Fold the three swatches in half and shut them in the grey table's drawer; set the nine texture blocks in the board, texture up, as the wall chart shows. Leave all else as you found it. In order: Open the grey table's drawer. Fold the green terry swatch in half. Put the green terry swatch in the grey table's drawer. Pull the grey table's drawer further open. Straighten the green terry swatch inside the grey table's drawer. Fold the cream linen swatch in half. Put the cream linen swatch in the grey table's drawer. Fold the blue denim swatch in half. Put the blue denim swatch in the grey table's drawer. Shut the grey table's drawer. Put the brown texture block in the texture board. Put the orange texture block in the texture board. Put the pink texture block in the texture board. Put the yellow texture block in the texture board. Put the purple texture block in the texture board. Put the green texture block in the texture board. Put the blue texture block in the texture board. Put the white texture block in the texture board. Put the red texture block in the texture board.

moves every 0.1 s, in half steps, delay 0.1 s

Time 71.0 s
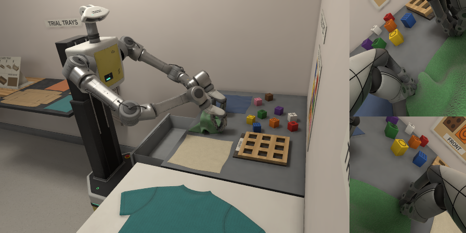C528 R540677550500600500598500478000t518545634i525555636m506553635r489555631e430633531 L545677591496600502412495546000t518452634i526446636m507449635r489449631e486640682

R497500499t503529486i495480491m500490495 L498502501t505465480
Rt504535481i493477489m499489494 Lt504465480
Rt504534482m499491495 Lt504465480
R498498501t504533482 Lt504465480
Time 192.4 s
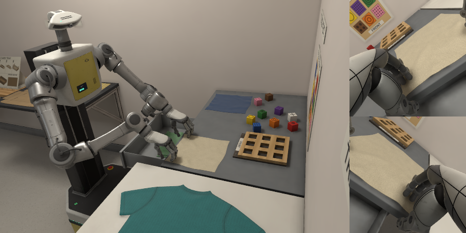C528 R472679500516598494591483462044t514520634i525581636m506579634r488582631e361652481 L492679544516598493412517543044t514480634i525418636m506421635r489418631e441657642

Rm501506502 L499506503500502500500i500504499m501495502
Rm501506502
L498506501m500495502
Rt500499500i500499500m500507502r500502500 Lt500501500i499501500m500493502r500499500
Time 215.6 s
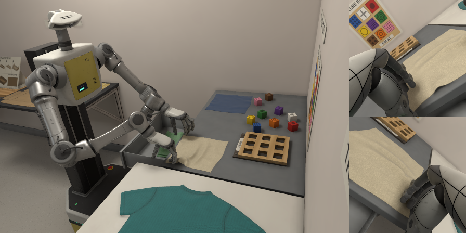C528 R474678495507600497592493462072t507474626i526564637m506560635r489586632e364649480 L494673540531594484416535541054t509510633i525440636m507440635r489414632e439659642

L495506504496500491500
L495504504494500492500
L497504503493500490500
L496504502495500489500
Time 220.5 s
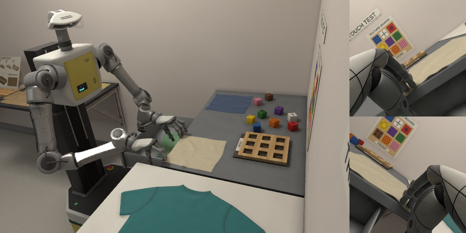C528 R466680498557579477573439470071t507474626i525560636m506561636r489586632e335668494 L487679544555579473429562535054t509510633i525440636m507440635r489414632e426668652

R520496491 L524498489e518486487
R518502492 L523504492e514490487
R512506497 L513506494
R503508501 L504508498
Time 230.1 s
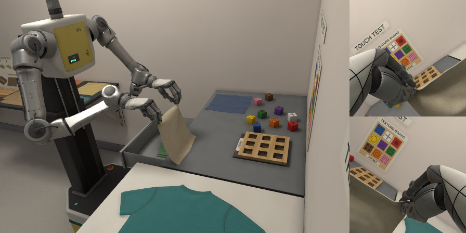C528 R467627498547586481580450467000t518547633i526558635m506558635r489553631e346620485 L488627544545586477423551538000t518453633i525441636m507442635r489446631e433623647

R502460505508500518500t501512495 L501462506510500517500t501488495e532476479
R498470514507500516500t501512495 L497470512507498516500t501488495e523482483
R488482523506500517500t501512495 L488480521507498515500t501488495
R480494533505500515500t501512495e523490496 L479492531508500512500t501488495
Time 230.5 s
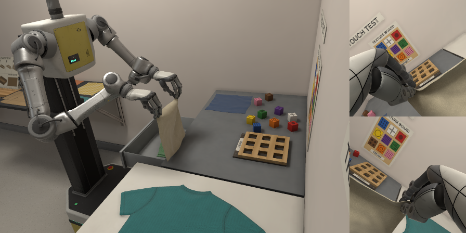C528 R467621500535592486586462465000t518547633i526558635m506558635r489553631e353616482 L487621545534592483417538540000t518453633i525441636m507442635r489446631e438620644

R474502540506500513500t501512495 L475502537508500512500t501488495
R471508544505500511500t501512495 L472510541506500513500t501488495
R472510545505500511500t501512495 L470512544505500511500t501488495
R471512544503500512500t501512495 L470512544505500511500t501488495
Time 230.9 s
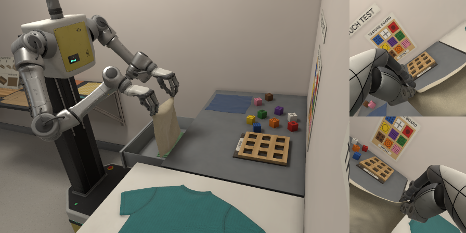C528 R462622507528595489588470464000t518547633i526558636m506558635r489553631e355616483 L483622552527595487414530542000t518453633i525441636m507442635r489446631e437621647

R470514544503500512500t501512495 L470514544508500512500t501488495
R470514544503500512500t501512495 L469516543507500510500t501488495
R469516543505500511500t501512495 L468516541505500511500t501488495e486508528
R470520540505500511500t501512495 L469520538504500509500t501488495e486506528
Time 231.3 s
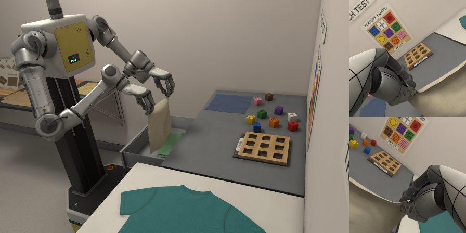C528 R456625516520598492590478463000t518547633i526558636m506558634r489553631e356619487 L476625561519598490412522543000t518453633i525441636m507442635r489446631e433624653

R468522536504500509500t501512495 L468522536505500506500t501488495e482508528
R467526534503500507500t501512495 L466526533505500506500t501488495e477512528
R466528533502500505500t501512495 L466528533503500507500t501488495e476512529
R467530534502498505500t501512495 L466530533502500505500t501488495e475512531
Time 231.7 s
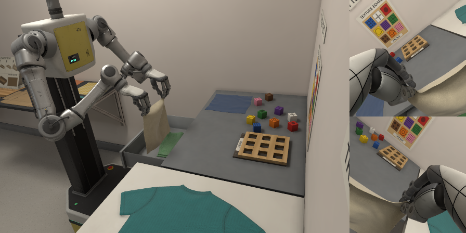C528 R449630524514599495591485463000t518547633i526558636m506558634r489553631e354623491 L469630569514599493411516544000t518453633i525441636m507442635r489446631e429626660

R467530534501500506500t501512495 L466530533502500505500t501488495
R466528533501500506500t501512495 L466530531502500505500t501488495
R466528533502500505500t501512495e482512515 L466530533502500505500t501488495
R466530533503500507500t501511495e482512513 L466530533502500505500t501488495
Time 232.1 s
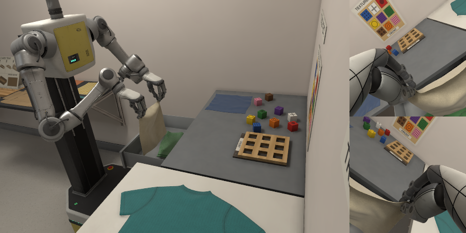C528 R442636531510599496592489463000t518547632i526558636m506558634r489553631e350626495 L462637575510599495411511544000t518453633i525441636m507442635r489446631e422629667

R467532530503500507500t501511495e481512515 L467530530504500505500t501488495
R475532527t501512496e481512515 L474532525504500505500t501488495
R485534520502500504500t501512496e483510512 L484534518502500505500t501488495
R496538511t501512496e488508508 L498538510t501488495
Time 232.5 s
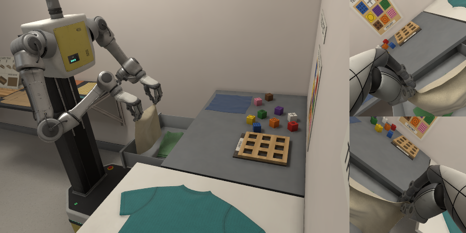C528 R436643537506600498592493463000t518547632i526558635m506558634r489553631e345629498 L456643582506600497410507544000t518453633i525441636m507442635r489446631e416630674

R509540500t501511495e492504501 L509542500t501488495
R519542494t501512495 L521542493t501488495
R527542488t501512495 L527540488t501488495
R533540485t501512495 L533538485t501488495
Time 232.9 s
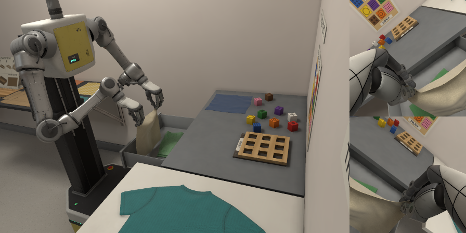C528 R438653538505600498593495462000t518547633i526558636m506558635r489553631e344630500 L458653582505600498410505544000t518453633i525441636m507442635r489446631e414631676

R535536484t501512495 L535536484t501488495
R536534484t501512495 L536534484t501488495
R536532482t501512495 L536534482t501488495e518494485
R536532482t501512495 L536534482t501488495e519494485
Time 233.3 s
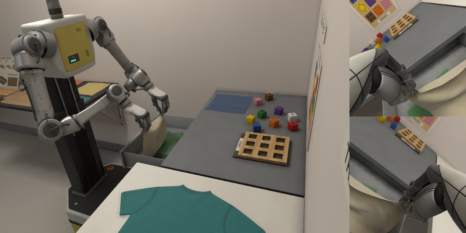C528 R445660535504600498593495463000t518547633i526558636m506558635r489553631e346630500 L465660579504600498410505544000t518453633i525441636m507442635r489446631e416631674

R536534484t501512495 L536532484t501488495
R536534484t501512495 L536532484t501488495
R536532484t501512495e525492497 L535534484t501488495
R536532484t501512495 L536534484t501488495
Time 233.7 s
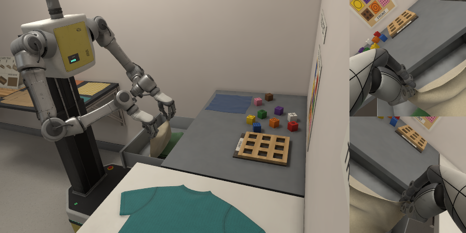C528 R453668531504600498593495463000t518547633i526558636m506558635r489553631e350629500 L473668575504600498410505544000t518453633i525441636m507442635r489446631e419630670

R535532484t501512495 L535532484t501488495
R533530485t501512495 L533530485t501488495
R528526485t501512495 L529524487t501488495
R523522487t501512495 L524520489t501488495
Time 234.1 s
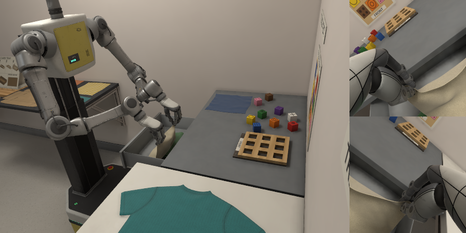C528 R461675528504600498593495463000t518547633i526558636m506558635r489553631e355628501 L481675571504600498410505544000t518453633i525441636m507442635r489446631e422629666

R518516492t501512495 L518516492t501488495
R513510494t501512495 L513512494t501488495
R507506497t501512495 L507506497t501488495
R502502499500500500500t501512495 Lt501488495
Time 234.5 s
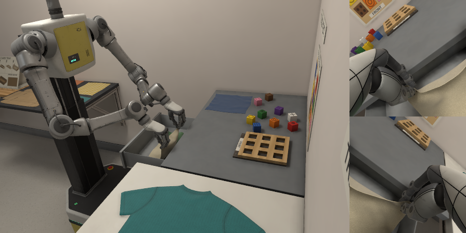C528 R466679525505600498593495463000t518547633i526558636m506558635r489553631e358627502 L486680569505600498410505544000t518453633i525441636m507442635r489446631e423629662

Rt501512495 Lt501488495
Rt501512495 L498498501t501488495
Rt501512495 Lt501488495
Rt501512495 Lt501488495
Rt501512495 Lt501488495
Rt501512495 L497498499t501488495
Rt501512495 Lt501488495
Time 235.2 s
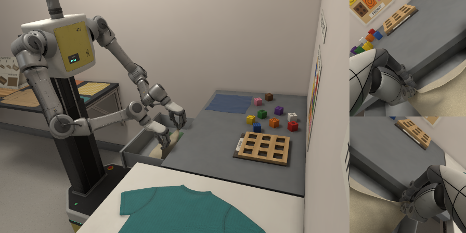C528 R466680525505600498593495463000t518547633i526558636m506558635r489553631e358627502 L486680569505600497410505544000t518453633i525441636m507442635r489446631e423629662

Rt501512495 L499498498t501488495
Rt501512495 Lt501488495
Rt501512495 Lt501488495
Rt501512495 Lt501488495
R495502502t501512495 L495500502t501488495
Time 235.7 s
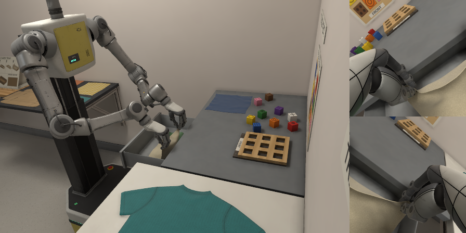C528 R466680525505600498593495463000t518547633i526558636m506558635r489553631e358627502 L486680569505600497410505544000t518453633i525441636m507442635r489446631e423629662

R491506504t501512495 L489504505t501488495
R485510507t501512495 L484508507t501488495e497502508
R480512509t501512495 L478512510t501488495
R476516511t501512495 L475516513t501488495
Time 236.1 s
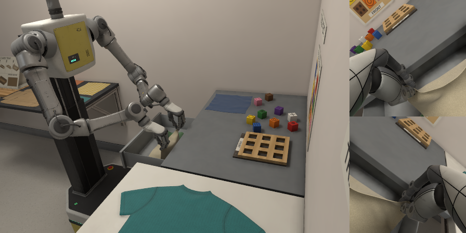C528 R464682527505600498593495463000t518547633i526558636m506558635r489553631e356628503 L483682570505600497410506544000t518453633i525441636m507442635r489446631e422630664

R474518510t501512495 L472518515t501488495
R472522511t501512495e479506503 L472518515t501488495
R471522513t501512495e482506504 L472518515t501488495
R471522513t501512495e481508506 L472520515t501488495
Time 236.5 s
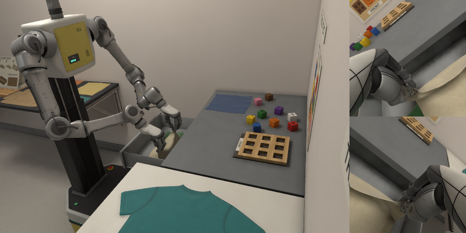C528 R459686528505600498593495463000t518547633i526558636m506558635r489553631e352630503 L478685573505600497410505544000t518453633i525441636m507442635r489446631e418631666

R471520513t501512495e479510507 L471518513t501488495
R473520512t501512495e479508507 L469518514t501488495
R473520512t501512495e480508509 L471518513t501488495
R473522512t501512495e480508509 L472520515t501488495
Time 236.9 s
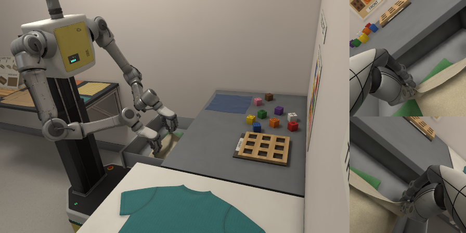C528 R452691531505600498593495463000t518547633i526558636m506558635r489553631e346632505 L472690576505600497410506544000t518453633i525441636m507442635r489446631e412633670

R472522511t501512495e480508509 L472520515t501488495
R472522511t501512495e479506507 L470520516t501488495
R473520512t501512495e480506509 L471518513t501488495
R471520513t501512495e480506509 L471518513t501488495
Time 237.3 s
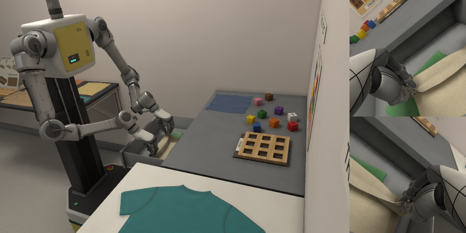C528 R448695533505600498593495463000t518547633i526558636m506558635r489553631e343633506 L467694579505600497410505544000t518453633i525441636m507442635r489446631e408634672

R471520513t501512495e480506509 L471520513t501488495
R472522511t501512495e480506509 L472520515t501488495
R474522510t501512495e482506508 L472520515t501488495
R478520510t501512495e486504508 L476520511t501488495
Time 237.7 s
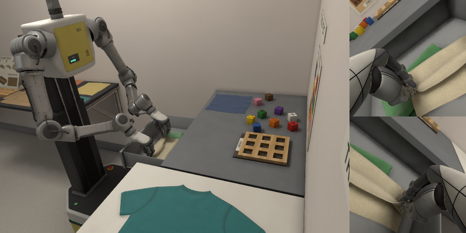C528 R442700536505600498593495463000t518547633i526558636m506558635r489553631e338635508 L461698581505600497410505544000t518453633i525441636m507442635r489446631e403635674

R482520508t501512495e491504509 L482520508t501488495
R489520505t501512495e494502507 L487518506t501488495
R495518502t501512495e499502507 L493518503t501488495
R498514501t501512495e502502504 L496514502t501488495
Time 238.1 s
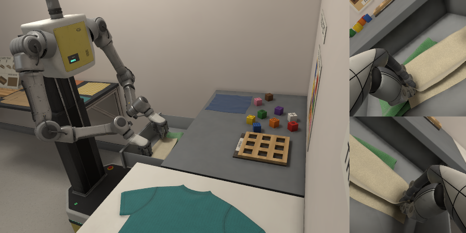C528 R439705537505600498593495463000t518547633i526558636m506558635r489553631e335636510 L458703583505600497410505544000t518453633i525441636m507442635r489446631e400636675

R497510499t501512495e502502504 L498510501t501488495
R498504501t501512495e503500501 L498504501t501488495
Rt501512495e503500501 Lt501488495
R498500501499502498500t501512495 Lt501488495
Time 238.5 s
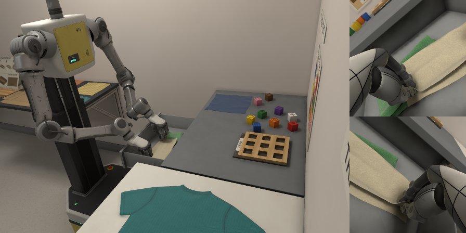C528 R439707537505600498593495463000t518547633i526558636m506558635r489553631e335636511 L457705583505600497410505544000t518453633i525441636m507442635r489446631e399636675

Rt501512495 Lt501488495
R498498501500500500500t501512495 Lt501488495
Rt501512495 L500500500t501488495
Rt501512495 Lt501488495
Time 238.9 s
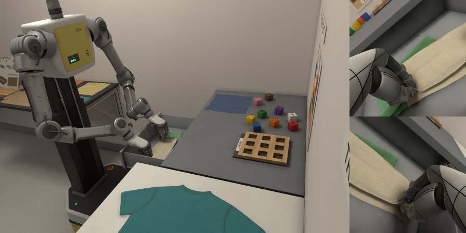C528 R439707537505600498592495462000t518547633i526558636m506558635r489553631e335636511 L457705583505600497410505544000t518453633i525441636m507442635r489446631e399636675

Rt501512495 Lt501488495
Rt501511495 L498498501t501488495
Rt500505498i498496498m500501500r499505501 Lt500495497i499505497m500499499r500495501
Rt497488501i499510500m500513501r499516502 L496498502t497512501i500491500m500487501r500484502
R496500502t496474502i500517500m500517501r500528501 L495498502t496526502i500480500m500484501r500474500
R495498502t495473501i500522500m500520500r501520499 L495498502t495528502i500478500m500480501
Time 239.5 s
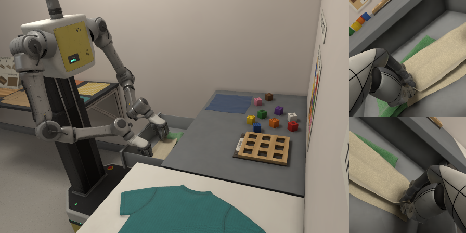C528 R439707537505600498592495462000t518545632i525560635m506562635r488560632e335636511 L457705583505600497410505544000t518454632i525439635m507438635r489440632e399636675

R493498503t497483500i500516500m500514500 L495498502t497517500m500486500r500490499
R495496502r500506499 L495496502r500494500
R495496502 L495496502
R495496502 L495496502
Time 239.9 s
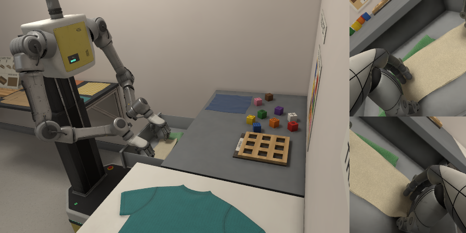C528 R438706538505600498592495462048t513519634i525583635m506583635r489582631e334636511 L456704583505600497410505544048t513481634i525417635m507417635r489418632e398636676

R494496501
L496496502
R498496501 L496494502
R498492501 L498492501
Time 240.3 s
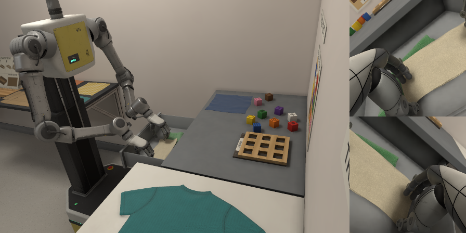C528 R437706538505600498592495462049t513518634i525583635m506583635r489584631e334636511 L456704584505600497410505544048t513481634i525417635m507417635r489416632e398636676

R498486501 L500486500
R500480500 L502478499
R502468499 L502468499
R505456498e505492482 L504458498
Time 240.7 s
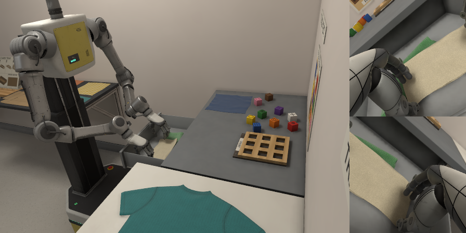C528 R437704538505600498592495462049t513518634i525583635m506583635r489584631e333636511 L456702584505600497410505544048t513481634i525417635m507417635r489416632e398636677

R507444497e510490478 L507446497e522492505
R509438496 L510438493e528492503
R513432494 L512432492e529492500
R516428493 L515428493e529492496
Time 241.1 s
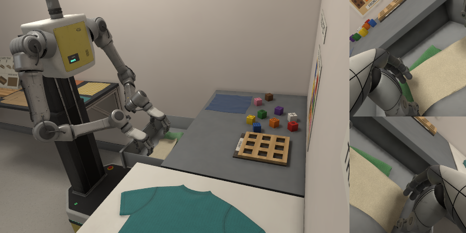C528 R439691537505600498592495462049t513518634i525583635m506583635r489584631e335634506 L458689583505600497410506544048t513481634i525417635m507417635r489416632e403634678

R516432493 L516430493e530492493
R515440493 L516438491e529494491
R513452494 L512452492
R509466496 L509468496
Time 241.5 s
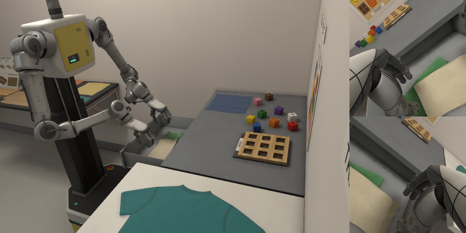C528 R443678535505600498592495462049t513518634i525583635m506583635r489584631e339632503 L462676581505600497410506544048t513481634i525417635m507417635r489416632e408633677

R504480498 L504482498
hold
hold
hold
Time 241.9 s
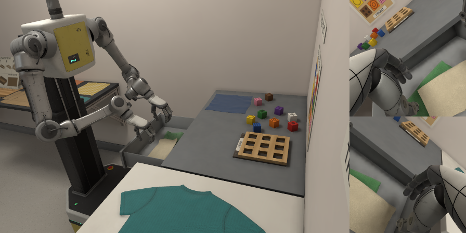C528 R444675535505600498592495462049t513518634i525583635m506583635r489584631e340632503 L462673581505600497410505544048t513481634i525417635m507417635r489416632e409633677

hold
L513492505t500501500i500499500m500499500r500499500
L529486511t499504500i500495500m500496500r500495500
L545480517501500502500t499508500i500492500m500492500r500492500
L556476521t498510500i500490500m500490500r500490500
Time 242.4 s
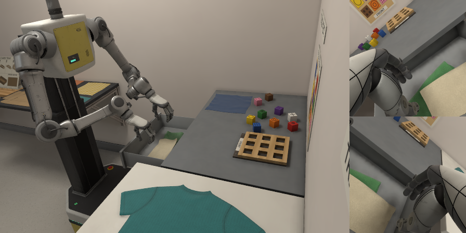C528 R444675535505600498592495462049t513518634i525583635m506583635r489584631e340632503 L465672582505600498410505544051t513483634i525415635m507415635r488415632e411632677

L567470527t498511500i500490500m500490500r500490500
L575468530503500501500t498511500i500490500m500490500r500490500e556466517
L582472531t498510500i500490500m500489500r500490499
L584482530t498510500i500490500m500489500r500489499
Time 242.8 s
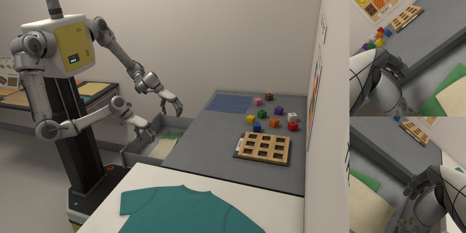C528 R444675535505600498592495462049t513518634i525583635m506583635r489584631e340632503 L481666588503600499410503544081t511498634i525400635m507401636r488400632e423624681

L584492530500498500500t498510500i500490500m500489500r500490500
L586496531500498500500t499507499r500493500
L586500531i499497499r500496500
L586500531500498500500
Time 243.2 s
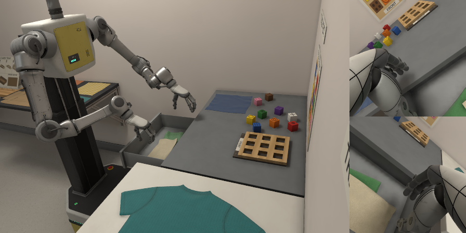C528 R444675535505600498592495462049t513518634i525583635m506583635r489584631e340632503 L497664593502600499410503544104t509508633i525388635m507389636r488388631e430620682

L586500531501498502500
L586500531
L586500531
L586500529500498500500e542466486
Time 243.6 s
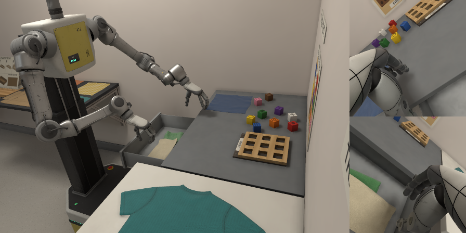C528 R444675535505600498592495462049t513518634i525583635m506583635r489584631e340632503 L516665600501600500410501543104t509510633i524392636m507388636r488387631e438614681

L586500529
L585500532
L584500530
L586500529502498499500
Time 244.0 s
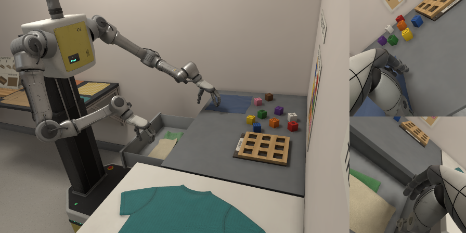C528 R444675535505600498592495462049t513518634i525583635m506583635r489584631e340632503 L535666607500600500409500542104t509510633i524392636m507388636r488387631e447607677

L586502529
L581504529500498500500
L566512525
L550524519
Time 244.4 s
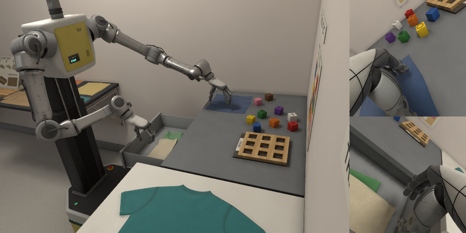C528 R444675535505600498592495462049t513518634i525583635m506583635r489584631e340632503 L553667613499600500409499542104t509510633i524392636m507388636r488387631e456600668

L534534513
L521536508
L509532505502500499500
L502522504
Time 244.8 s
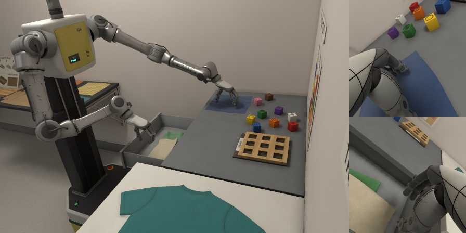C528 R444675535505600498592495462049t513518634i525583635m506583635r489584631e340632503 L562674616499600499409499541104t509510633i524392636m507388636r488387631e460595655

L498510501
hold
hold
hold
